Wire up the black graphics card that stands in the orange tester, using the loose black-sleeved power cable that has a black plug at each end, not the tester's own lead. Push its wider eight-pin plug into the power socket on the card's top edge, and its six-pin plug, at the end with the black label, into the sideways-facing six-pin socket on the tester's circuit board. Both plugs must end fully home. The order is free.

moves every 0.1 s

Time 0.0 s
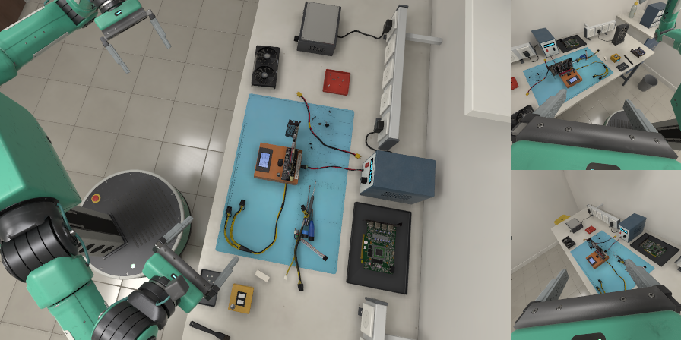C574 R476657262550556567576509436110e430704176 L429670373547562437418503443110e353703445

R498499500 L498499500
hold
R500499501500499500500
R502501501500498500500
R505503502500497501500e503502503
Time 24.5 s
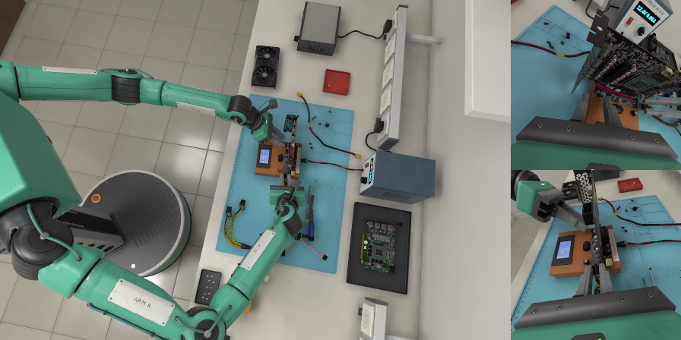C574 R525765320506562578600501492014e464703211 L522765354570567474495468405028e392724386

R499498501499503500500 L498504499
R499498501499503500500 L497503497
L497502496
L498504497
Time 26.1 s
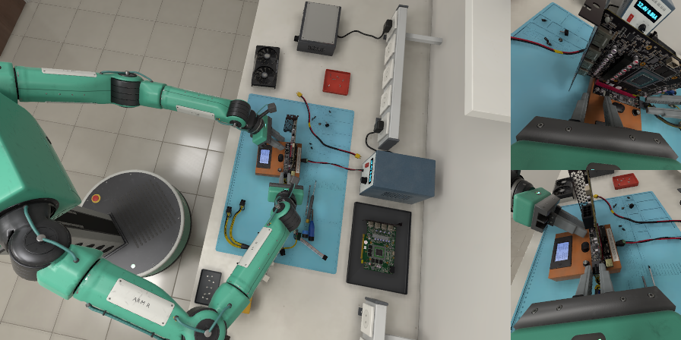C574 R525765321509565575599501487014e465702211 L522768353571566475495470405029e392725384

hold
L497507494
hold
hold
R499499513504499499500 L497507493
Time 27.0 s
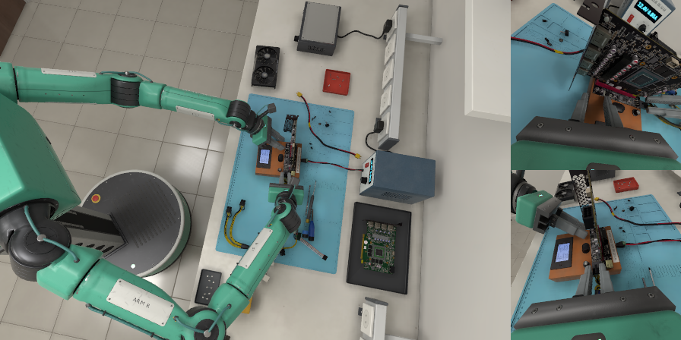C574 R525764321509563578599501488014e465703211 L522768352571566476495470405030e392725384

hold
R499500515
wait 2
R498500510 L497506493
R498500505 L497506495
R497500502 L497506498
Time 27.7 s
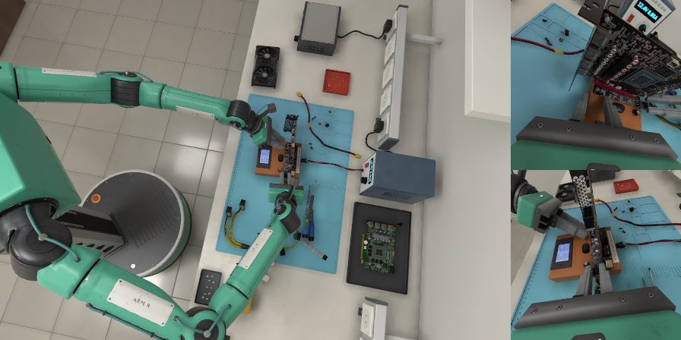C574 R525764321509562578599501488014e464703211 L522768353571566475495470405029e392725384

R497500500 L498505501
hold
L497505501
R497500499 L497505500
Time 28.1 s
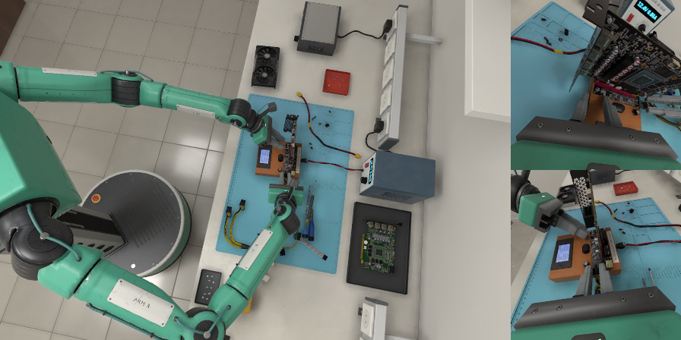C574 R525764321509560579599500488014e464704210 L522768353570566474494469405028e392725385

hold
R497500500
hold
R497500500500499500516
hold
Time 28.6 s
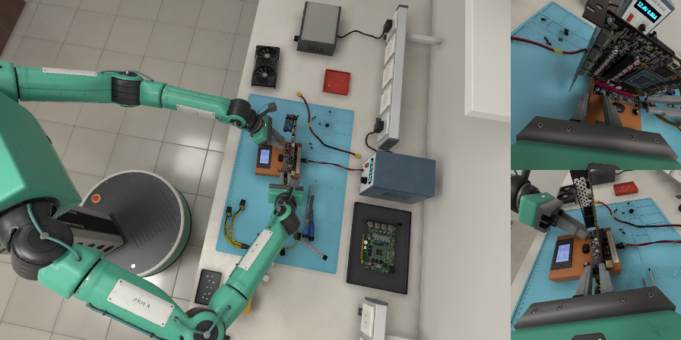C574 R525764321509560579599500488014e464704210 L522768353570566474494469405028e392725385

R497500499
hold
hold
R499497499
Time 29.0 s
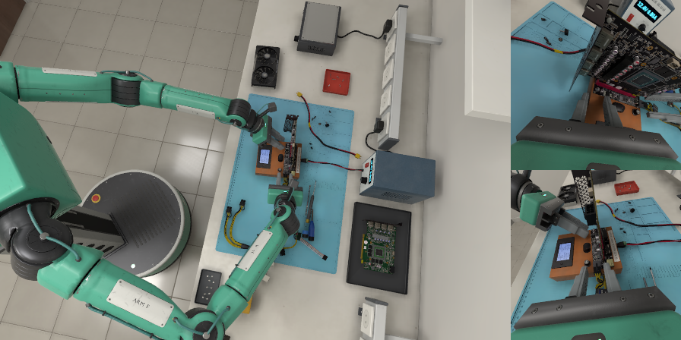C574 R525764321509560579599500489030e463704210 L522768353570566474494469405028e392725385

R499492497500501501500
R499481489501503501500
R498473482502506502500
R499477478503511504500
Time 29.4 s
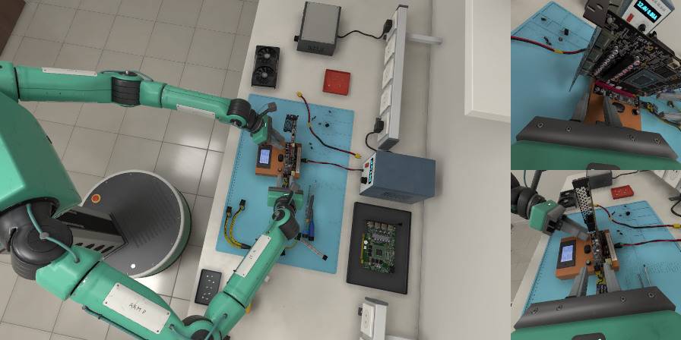C574 R525757316511559580599502484030e462699204 L522768353570566474494469405028e392725385

R499487481505515506500
R500494483506516506500 L498505500
R501495483507517506500
R501495483507517505500
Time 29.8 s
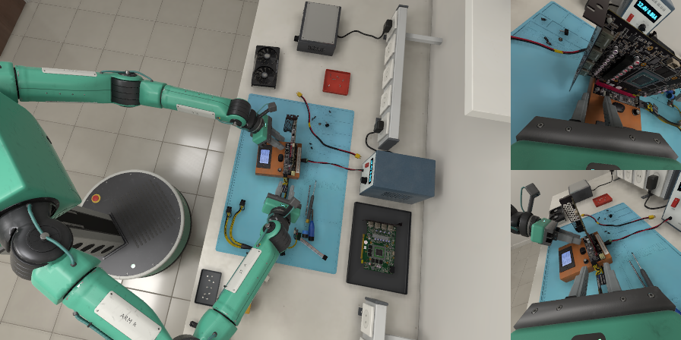C574 R525754309523555580593511466030e457694196 L522768353570566474494469405028e392725385

R501495483507517505500
R501495485507517505500
R501496487507516504500
R500496493505511503500e504480500
